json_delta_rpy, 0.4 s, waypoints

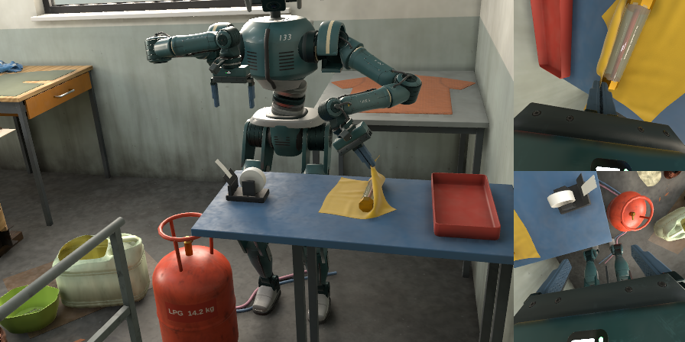R 415 -31 268, 0 0 -100, 0 -100 0, 110. L 418 404 92, -1 58 -81, 1 -81 -58, 2. Base. Camera 1978 623 769, -86 -33 -40, -33 94 -7

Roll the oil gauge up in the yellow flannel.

{"right": {"position": {"x": 0.0, "y": 0.0, "z": -0.3}}, "left": {"position": {"x": 0.5, "y": -28.4, "z": -38.4}, "rotation": {"roll": 8.8, "pitch": 0.1, "yaw": 0.1}, "grip": 0.00}, "base": {"forward": 0.2, "left": 0.1, "turn_left": 0.0}}
